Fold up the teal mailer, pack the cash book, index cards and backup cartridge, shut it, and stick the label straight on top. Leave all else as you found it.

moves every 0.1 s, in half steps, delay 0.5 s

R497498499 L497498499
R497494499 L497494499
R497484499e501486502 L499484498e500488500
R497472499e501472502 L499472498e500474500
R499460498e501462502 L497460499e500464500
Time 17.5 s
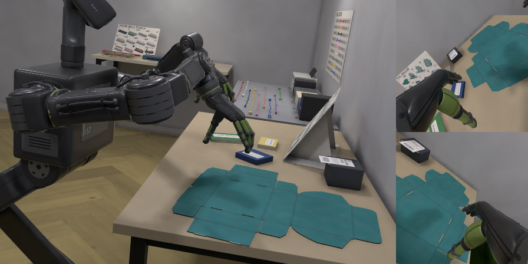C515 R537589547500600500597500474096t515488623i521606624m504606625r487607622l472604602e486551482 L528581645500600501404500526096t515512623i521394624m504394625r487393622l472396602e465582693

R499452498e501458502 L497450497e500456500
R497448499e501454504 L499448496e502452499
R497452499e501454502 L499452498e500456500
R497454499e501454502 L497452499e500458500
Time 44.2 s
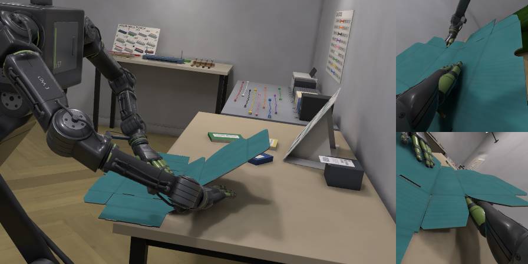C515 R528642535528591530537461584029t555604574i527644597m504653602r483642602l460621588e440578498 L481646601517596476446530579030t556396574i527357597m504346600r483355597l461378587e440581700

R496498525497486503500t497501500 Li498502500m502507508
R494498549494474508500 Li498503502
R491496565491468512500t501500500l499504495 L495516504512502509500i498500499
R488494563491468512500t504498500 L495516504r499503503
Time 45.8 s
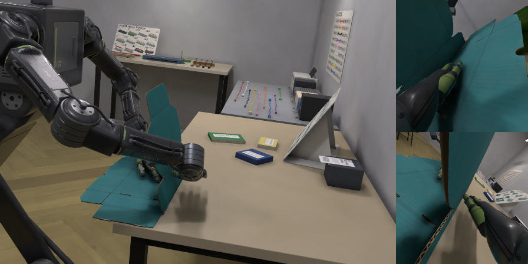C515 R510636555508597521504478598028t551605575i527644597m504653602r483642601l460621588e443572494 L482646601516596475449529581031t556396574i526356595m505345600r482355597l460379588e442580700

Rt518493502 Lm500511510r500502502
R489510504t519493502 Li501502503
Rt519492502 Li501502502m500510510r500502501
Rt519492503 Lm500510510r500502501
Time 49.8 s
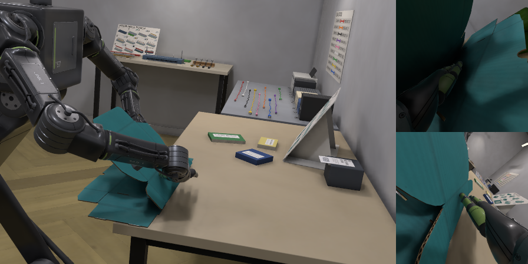C515 R507637556510597523504476597035t566598576i527644597m504653602r483642601l461620589e438574491 L481646600516595475450530581030t556396574i526357598m505347602r483356598l460380588e443580700

R526504459498504501500t493505499 Li501499496m495513512r500501501
R508496432496504499500t488507500 L498518505i501498496m495515513
R488488407491504499500t489507499 Li500499500
R479484393491506499500t491505501 Li500501503m495515514
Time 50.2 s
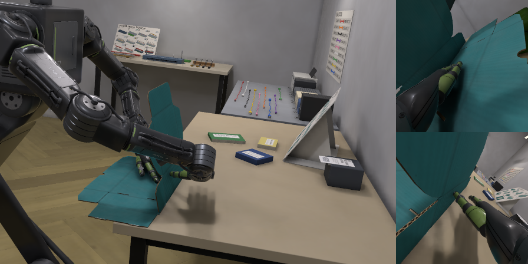C515 R517635553501598522505478597042t577591575i527644597m504653602r483642601l461620589e450570503 L481646600516595475450530581030t556396574i526357598m505346602r482355598l461380588e442580699

R480482395492506501500t491504501e472480440 Li499500502l499497496
R479482397490504501500t493503500e478476449 Li499502503m495515515r501502503
R479482397490504501500e478478457 Lm496516515l499498497
R481484397492506501500e483480464 Lr501502502
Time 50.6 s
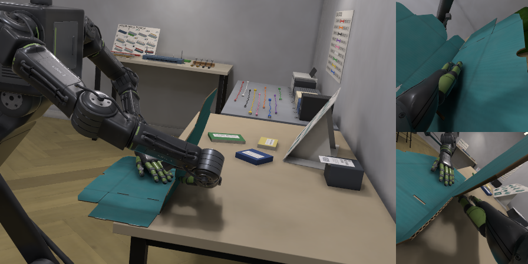C515 R520635542501598519507481598036t567598575i527644597m504653602r483642601l461621588e453568507 L481646600516596475450530582031t556396574i527355593m504345600r482354597l461380588e442580699

R481484397492506501500 Lm496516515
R477482398490504501500 Li500501502
R471480406488504502500
R459482443486504503500
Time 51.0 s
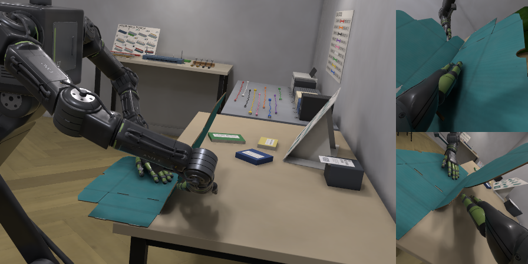C515 R516632518501599512510488599030t557603575i527644597m504653602r483642601l461621588e447564493 L481646600516596476450529581031t556396574i527355595m504346601r482354597l460379588e442580700

R442484480487502505500 Li500501500
R434482498487500505500e426476439 Li500500499
R424478506484500503500e420466441 Li500501500r501501499
R409476513482500504500 Li500501501m497515514
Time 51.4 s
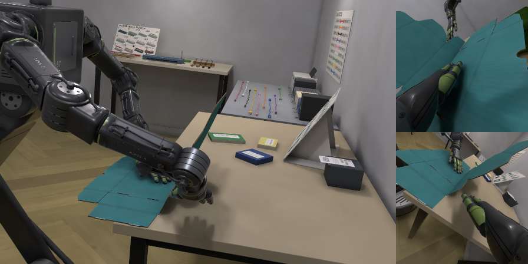C515 R511628495501600505514495599030t556604574i527644597m504653602r483642601l461621588e443560486 L481646600517595475450530581030t556396574i527356596m504347602r482356599l460380588e442580700

R404478528484500503500 Li500500501r501501499
R407484543486502503500 Li500499500r501502500
R437498567496502501500 Li500501502r500499497
R472512590509502501500 Li500501501m497516515r500498497
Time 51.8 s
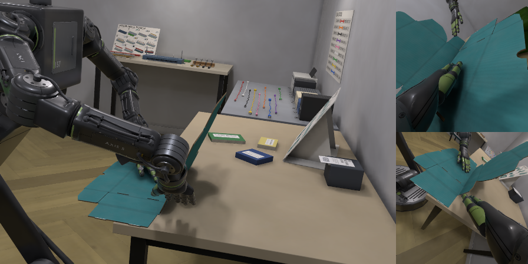C515 R498624490499600494516506599030t556604574i527644597m504653602r483642601l461621588e430556473 L481646600517595475450530581030t556396574i527356596m504347602r482356599l460380588e442580700

R492522605515504499500 Lr499497496
R499524606516504498500e523520511 Li500501501r499499501
R499524604516504498500 Lr499499501
R498522603516504497500 Lm498517516r500500502
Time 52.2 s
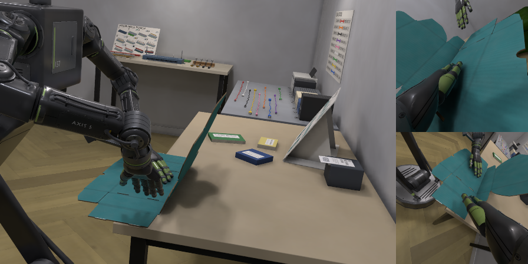C515 R478620496498598482517518597030t556604574i527644597m504653602r483642601l461621588e411548463 L481646600516596475450530581031t556396574i527355596m504346601r483356596l460380588e442580699

R497532594516504497500 Li500502502r500502503
R499544581514504497500
R500558549
R499568515504500499500 Li500502502
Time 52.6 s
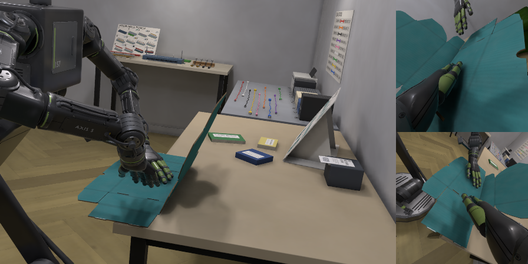C515 R476624519499600492520508598030t556604574i527644597m504653602r483642601l461621588e412552464 L481646600516596475450530581031t556396574i527356596m504346601r482353594l460380588e442580699

R499566490 L501496502
R497556480e496518508 L504464499m498518516r500501501l500498497
R495544480e499510504 L506444498i500500501
R495532485i500498502m498494508r498496505 L502440499i500499499m499508506
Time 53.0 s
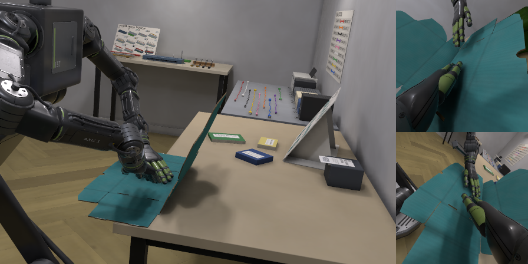C515 R476633538500600502522498597030t556604574i527644597m504653602r483643601l461621588e418559469 L481646600516596475450530581031t556396574i527356596m504346601r482355596l460379588e443580699

Rm498492510r497495506 L472458506m501492493
R494522489487502507500i500496505m498491512 L435482514501502502500m502486488
Ri500495506m497490512r497494506l499502497 L414498520500502500500m502487488
Rm497489514r496493507l499502496 L410500521499502498500m501492492
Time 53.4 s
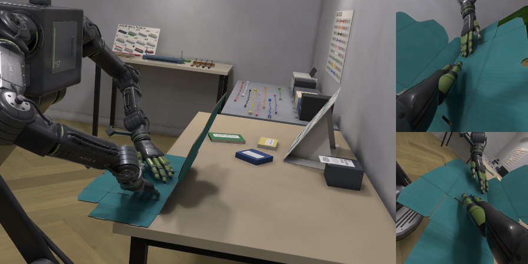C515 R476644538503600507522492597035t556604574i527647593m506659594r484648593l461621588e418565471 L482641600515596478449526582023t556396574i527358598m503359614r482355597l460379588e445577700

Ri500494507r496493507 L410500521m500496496e446498527
Ri500494507m497487515r496492507l500502497 L409500519498504501500e450494526
Ri500494508m497486516l500499500 L409502519m500499499e447494525
Ri500494508m497487515r496493505 L411502519500502500500e444496522
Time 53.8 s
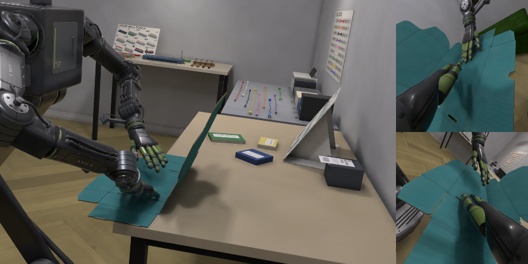C515 R476645538504599510522490597035t556604574i527648591m506660593r484649592l461621588e416566471 L472634602513597479449524582027t556396574i527357597m504353608r482356598l461380588e444573704

Ri500493509m497485517l500502497 L411502519500504500500e446490521
Ri500490511m497484517r498494506l499504495 L412502520500504500500e450488520
Rm497486516r499494507l499504494 L411500519e451488517
Rm497484517 L411500519498502501500e452486515
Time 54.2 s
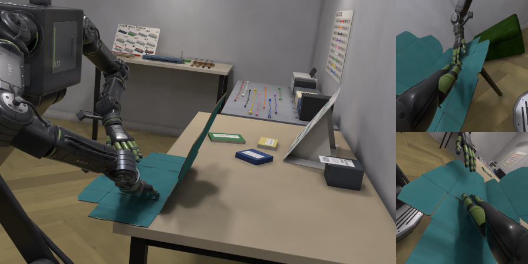C515 R476644538505599510522489597034t556604574i526646593m505659595r483648593l460621588e416566471 L452634607513597478451526583030t556396574i527357597m504347602r482356598l461380588e432573710

Ri501490510m497484517r499495507l500502497 L439500513
Rm497483518r500494507l500499501 L476502504500502500500
Ri501490510m498482518r500494507
Ri501490511m498481519l500502497
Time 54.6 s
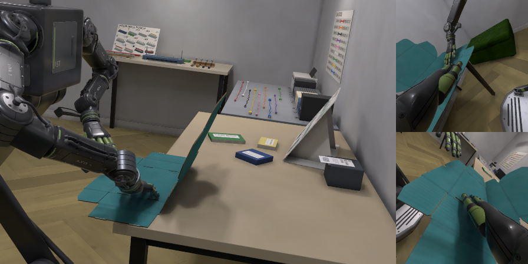C515 R476644538504599510522489597034t556604574i526646594m505658596r481646594l461620588e416566471 L432634611514596477452527584030t556396574i527357597m504347602r482356598l461379588e420571714

Ri501490511m497480519r500494507
Ri500490511m497480519r500494507
Ri500490510m497479520r500496505l499503496 L504498499
Ri500490510r501495506 L508500497
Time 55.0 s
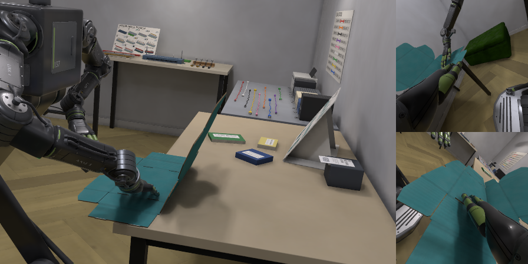C515 R476644538504599510522489597032t556604574i526645595m504657597r481646595l461620589e416566471 L421635613514596476453528584030t556396574i527357597m504347602r482356598l461379588e413569717

Rm497479520r501495506 L508502497
Ri500490509m496478520r501494507
Rm496477521
Rm496476521
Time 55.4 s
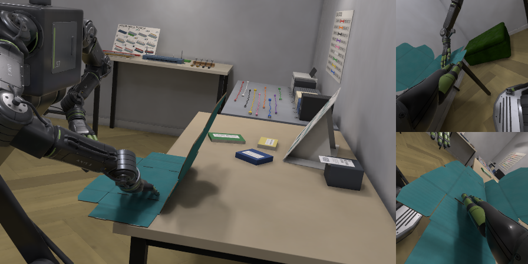C515 R476644538505599511522488597031t556604574i527644597m505656598r481645597l461620589e416566471 L421635613513596476453527584030t556396574i527357597m504347602r482356598l461379588e413569716

Rm496476521 L503500497
Ri500490509m496476521 L501528485497502499500
Rm496475521r501495505 L498570469495506498500
L496594459492508496500
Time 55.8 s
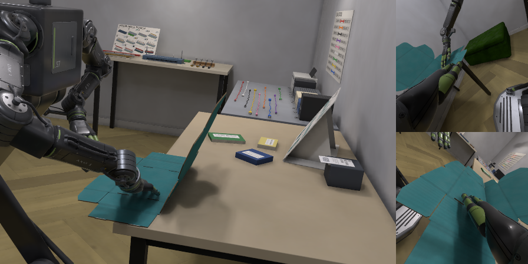C515 R476643538505599511522488597031t556604574i527643597m505656599r482645598l461620588e416566471 L422635613513596476453527584030t556396574i527357597m504347602r482356598l461379588e413569716

Ri499490509m495475521r501496505 L497596456492508496500
Rm495474521 L517568445495504498500e497560450
Ri499491509r501496504 L545528429495498498500e524556447
Rr501497504 L557496427495496498500
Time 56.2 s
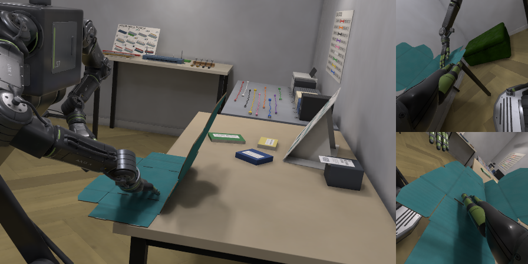C515 R476643539505599511522488597030t556604574i527642598m505655600r482644598l461620588e416566471 L422640611514596474455529584030t556396574i527357597m504347602r482356598l461379588e413571715

Rm496474522 L550478438497494499500
Ri499493508 L529458456498494501500
Ri499493507m495473522r502493506 L510442475500494500500r500500501
Ri500494507r502492507 L511428483503494501500
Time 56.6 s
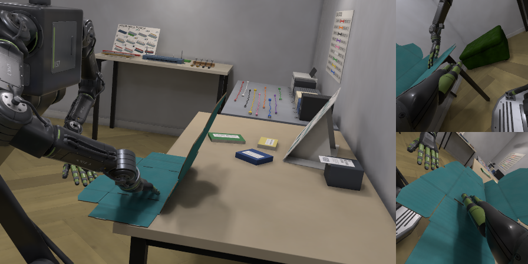C515 R476643539505599511522488597029t556604574i527641598m505654601r482644599l461621588e416566471 L424657600516594469459535584030t556396574i527357597m504347602r482356598l461379588e409586705

Rr502494506 L519420487506494504500r500497497
Ri500494506m496472522r502498502 L536420487510494505500r499496495e554500485
L552424486515496505500l499496494e572500475
Ri500494505r502498502 L569440486515498505500l498495493
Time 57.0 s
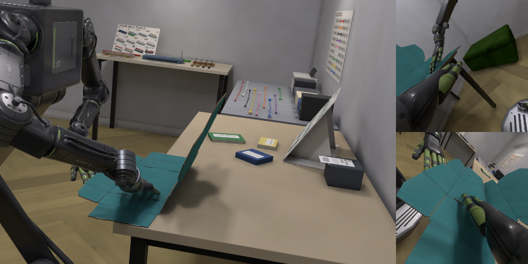C515 R476643538505599512522488597030t556604574i527642598m505655600r482644599l461621588e416566471 L432651589518593468456537582030t556396574i527357597m504347602r483357599l460379588e416593697

Rr502498502 L582460486513500506500r498497496l497495493
Ri501495505 L564478490508500504500r497496495l498496493
Rm497471522r502498502 L532492495503498501500r495496495l499497495
Ri501495505 Lr495496495l500500499
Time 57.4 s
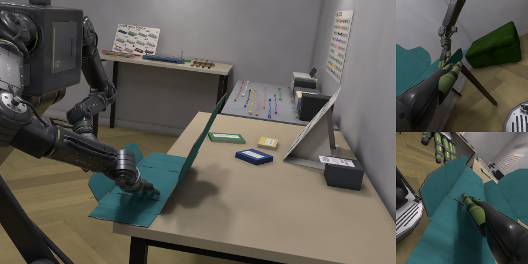C515 R476643538505599512522487597030t556604574i526642599m504654601r482644599l461621588e416566471 L436636587515596475451529582030t556396574i527357597m504347602r484358601l462381591e423593695

Ri501496504r502498502 Lr495498497
Ll500501500
Rm497471523 L488504508498500501500r495499499l500501500
L462510520497502499500l500497496
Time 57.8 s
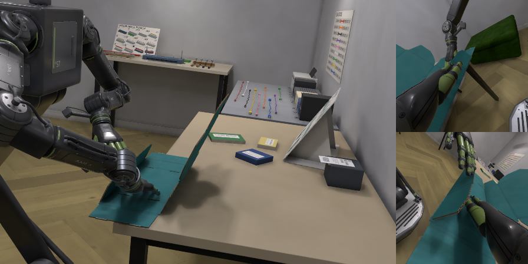C515 R476643538505599512522487597030t556604574i526642598m504654601r482644598l460621588e416566471 L449628585511598482450521584030t556396574i527357597m504347602r485356598l460378586e438591690

Ri501496504r501498503 L449518531495504498500
Ri501497504l500499500 L451526534495506498500r497501501
Rr501498502 L456534537496504499500l499497496e461478541
Ri501497504r501498502l500502497 L461540539497504499500r497504505
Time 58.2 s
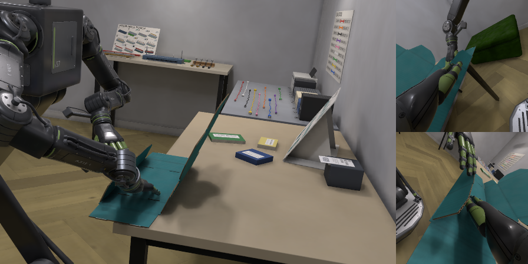C515 R476643538505599512522487597030t556604574i526642598m504654600r483644598l460621588e416566471 L448628585512598482450521584030t556396574i527357597m504347602r483354596l461381590e439591689

R496502495i501497503l499504495 L473536562501498496500
R498464507i501496504m497470524 L490524591503486490500r497507509
R499446509i501499501r499500500 L499514606504482488500r497508511
R499450504i500503497m501482512r499501498 L498508609504482486500r502504505e463420558
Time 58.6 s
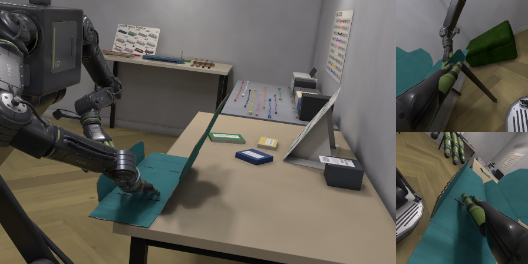C515 R476643538505599512522488597030t556604574i526643598m504655600r483645598l461620589e416566471 L438632591513596477455526585030t556396574i527357597m504347602r481349589l461380589e429589697

R502464531491502503500i499504496m501490504r499502498 L496508608505482483500r503501502e476422547
R506478572492506503500m502517488 L495506606505482483500r503498498e485428535
R507486599492508503500m502525482 L499506606505484483500r501497496e497434527
R509488605494510502500i500501498m502524482 L507508604505486483500
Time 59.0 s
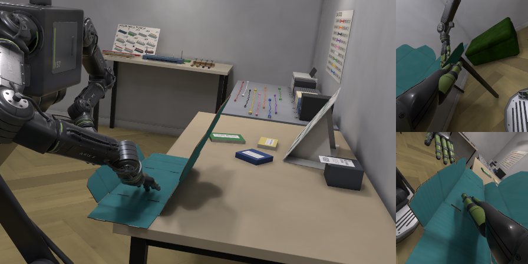C515 R476638540503600508522491597020t556604574i527640601m501638616r484643599l461620589e417564471 L433638606521595477453530583030t556396574i527357597m504347602r479354595l461380589e419580709

R509490605496510501500m502513488 L518510600507488483500r500499498
R509492605496508501500i500500499 L532512597507490485500r500499498
R511496604496508501500i500499501 L543514593511492488500
R515500603496506501500i500499501m500501499 L549514591511492488500
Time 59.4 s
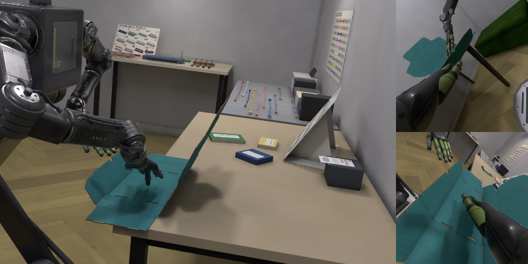C515 R477631550501600503526497597020t556604574i527644597m502634618r483645597l460620588e422562472 L433639630535592484446534577030t556396574i527357597m504347602r482355598l461380588e413563719

R515502603497504499500e555522584 L548514589511494488500
R514502601497504499500 L548514587511494488500r500497497
R509520580 L534510560507494491500
R505548551 L512502523r500497496
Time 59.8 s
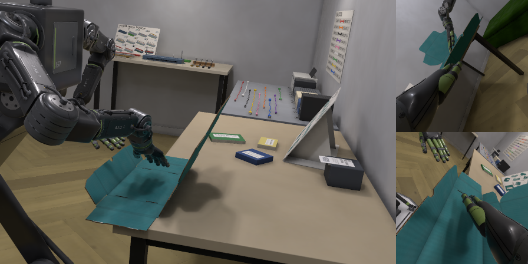C515 R479629574500600499532501595030t556604574i527644596m505653602r483645597l460620588e436567484 L439641652547588491444538574030t556396574i527357597m504347602r482357600l461380588e414552723

R499560515 L501498502r500498497
R492554488 Lr500499499
R491536480500502500500m500498502 Lr500501500
Rm500496505 Lr500501501
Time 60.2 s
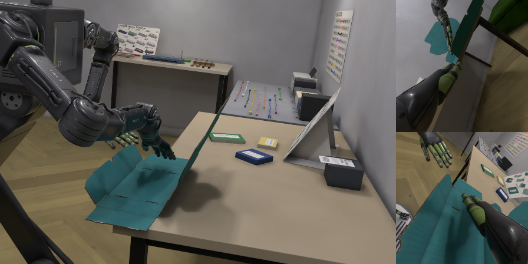C515 R483631597499600497535503594030t556604574i527643597m505654602r483645597l460621588e448572502 L450644672555584499444537574030t556396574i527357597m504347602r482356599l461379588e417546724

R496518489i500499502
Rr500495506
Ri500497504m500493509
Rm500492510
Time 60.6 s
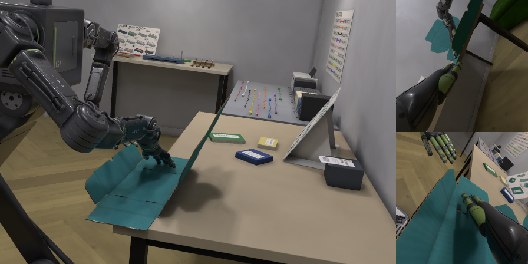C515 R483641600500600499535500594033t556604574i527645594m504659595r482648594l460621588e448578509 L451644673555583500444537574030t556396574i527357597m504347602r482354596l461379588e417545724

Ri501497504m500491511r500494507
Ri501496505m500490512r500493508 L499498498
R496516489489500506500m500489513r500492508
Ri500495506m500489513r500492509
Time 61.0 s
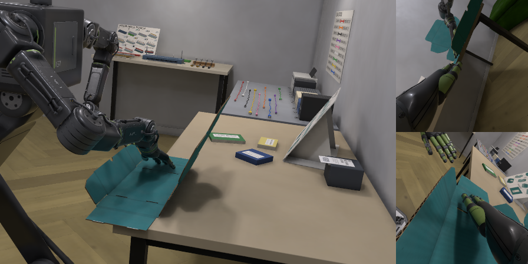C515 R483641600501600501536499593034t556604574i527646593m504660593r482648593l460621588e446579508 L451644673555583500444537574030t556396574i527357597m504347602r482355597l461379588e417545724

Ri500495505m500488514 L499498498
hold
Rm500487514r500493508 L502510493
Rm500486515 L512550479501502496500
Rm500485516 L528576465499504492500
Ri501496504r500493507 L546564463498506494500
Rm500484516 L565538467499506498500
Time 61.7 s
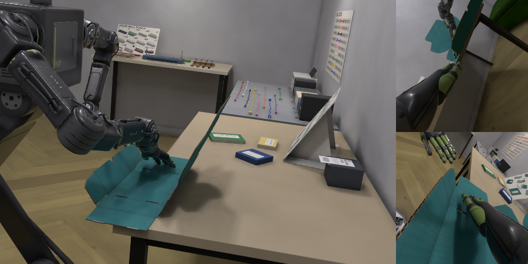C515 R483641601502600502535498594032t556604574i527644596m504657597r482646596l460621588e446579508 L450644673555583500444537574030t556396574i527357597m504347602r482355597l460379588e417545724

Rm500483517 L579514472
Rm500483517l500499500 L576492480500504500500
Ri500498503m500482517 L546464492500508500500
Rm500482518r500495505 L519444500502510499500l500500499
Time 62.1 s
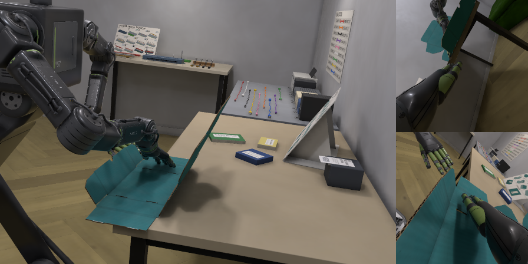C515 R483641601502600502535497594031t556604574i527643597m504656598r482645598l460621588e446579508 L455655668558581498447540575030t556396574i527357597m504347602r482355597l460379588e415556722

Rm500481518l499504495 L516432497503514497500
Ri500498502 L525430487502518495500l500500499
Rm500482517r500496504 L534434475502524495500l499497496
Ri500499501m500482517 L539442461503530497500
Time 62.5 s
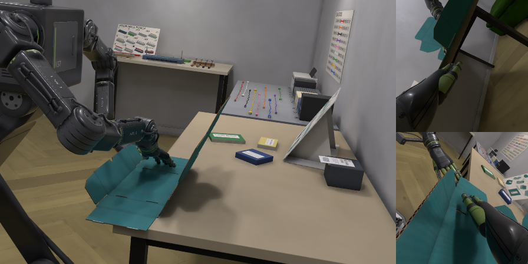C515 R483640601502600502535497594030t556604574i527642598m504656599r482644598l461620589e446579508 L470657663559581496450541577030t556396574i527357597m504347602r482355597l460379587e417563719

Rm500481517 L545458448504530499500m499497497
Ri500501500r501497503 L550476442503530501500i500498498m499497496
Rm500481517r501498503 L547494435503530503500m500498498
Rm500481517 L541504441503524503500i501497497
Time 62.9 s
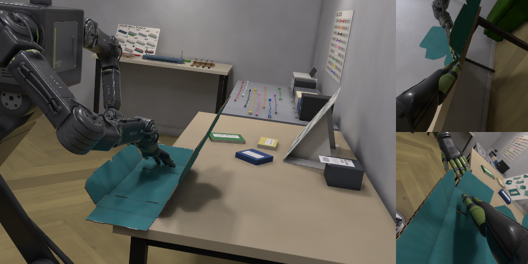C515 R483640601502600503535497594030t556604574i527642599m504655600r482643599l460620589e446579508 L474643661560580491460539583029t556396574i527357597m505349605r482355597l461381590e420551722

Ri500501499r500499502 L523506464i502497496m501500501
R494522489i500498502r500498502 L506504487501504502500i503497497
Ri500501499r500500499 Li504498498m500501501
Rr500499500 Lm500499499
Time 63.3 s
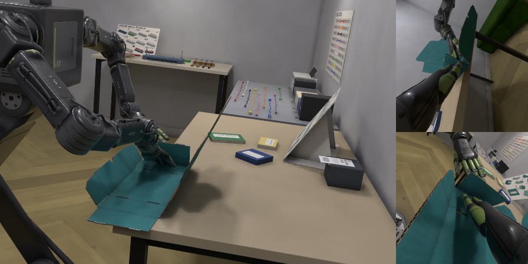C515 R483640600503600503535496593029t556604574i527642599m504654601r482643600l460620588e446579507 L484635650557580479481537591029t556396574i525359600m504346602r482355597l460380588e423549722

Ri500499500r500499501 Li505498498
Ri500500499r500499501 L499504496i506498498m500498498
Li507498497m500499498
Rm501481517 Li507499498l500498497
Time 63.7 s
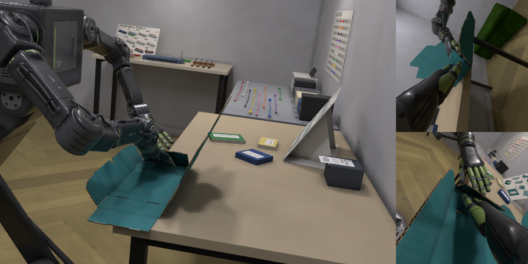C515 R483640600503600503535496593029t556604574i527642599m504653602r483643600l460620588e446579507 L488636644554580475489537592030t556396574i523356597m505346602r482355597l460379588e428553720

Rr500499500 Li508500499m500501500
Rr500500499 Li508500499m500501501
Rm500480517r500500501 L491502505504496501500i508499498
Rr500501500 L481492530503488501500i508500499
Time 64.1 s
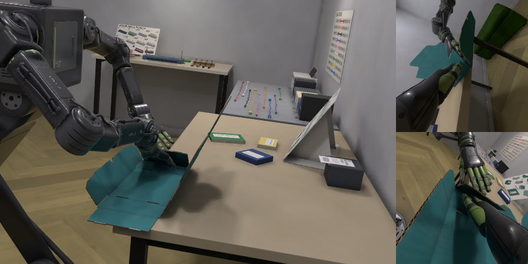C515 R483640600503600503535496593029t556604574i527643598m504654602r483644599l460621588e446579507 L489636644554580475489537592031t556396574i524355595m504346601r482355597l460379588e428553720

L471480550497480503500i507499497
Rr500500499 L474470552493476509500i504500498
Rm500479518 L477462531488478515500i503498496
Rm500479519 L478450499483484519500i502498495
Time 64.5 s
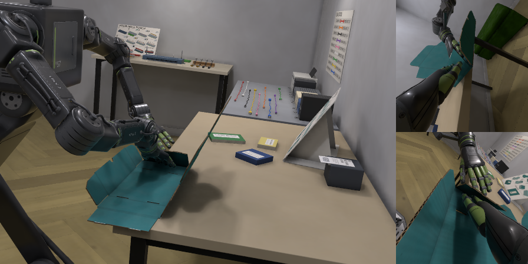C515 R483640600503600503535496593030t556604574i527643597m505654601r483644598l460621588e446579507 L489635644554580475488537592030t556396574i526356597m504346601r482355597l461380588e428553720

R495512491 L481450477483488519500i500497494
R499486503 L489470481491494512500i498497494
R503462509 Li495498497
R502460506m501482514 Li495498498
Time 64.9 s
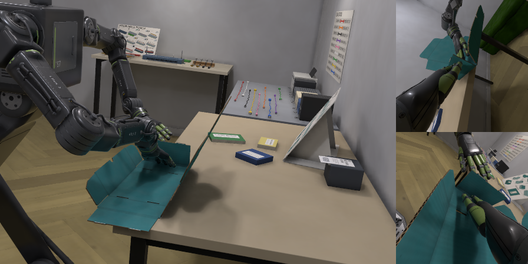C515 R483640600502600503535496593030t556604574i527643597m504654601r482644598l460621588e446579507 L483630654553582479472540587029t556396574i532358599m504347602r482355597l461380588e423545723

R495468485492504501500m500488508 L497500486498500501500i496501501
R483478445497514491500m500496502 L490498446496500506500
R471486413500522483500m500513490 L482496413496498512500i499502502
R468494409502522482500m500516487 L478494408498500513500
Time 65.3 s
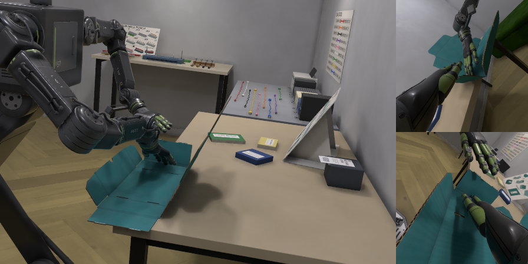C515 R483637602501600501536499593026t556604574i527643597m504646610r482644597l460621588e447579508 L480623651546585475462545581030t556396574i532356596m504347602r482355597l461379588e423536724

R473496418501520485500m500515488e436504432 L482494417498502511500
R477496430501520485500m500510491l500499500e439500441 L487496426498502511500
R479496435501518485500m500506494 L489498432501506510500
R480496437500516487500m500504495l500502497 L490496436503508509500
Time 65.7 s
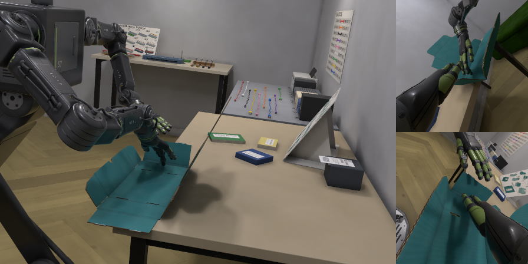C515 R482631594504600497542501591019t556604574i527643596m504632620r482644597l460621588e447576504 L479623644543586473460545580030t556396574i527357597m504347602r482355597l461379588e423539724

R479496433502518487500 L491496431504510511500
R477496421502522482500 L490498417507512514500
R474496407502524480500 L491500403510516518500e604526440
R473498399499526479500 L493502396512522517500
